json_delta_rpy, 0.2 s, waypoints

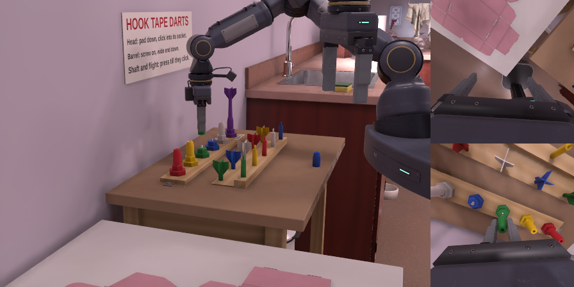R 568 -361 941, 0 1 -100, 7 100 1, 21. L 431 270 1139, 0 0 -100, 0 -100 0, 110. Camera 780 1034 1266, -17 -95 -26, -98 18 0

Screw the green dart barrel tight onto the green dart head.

{"right": {"position": {"x": -0.2, "y": 2.1, "z": 0.1}, "grip": 0.00}, "left": {"position": {"x": -0.1, "y": 0.2, "z": 0.1}}}
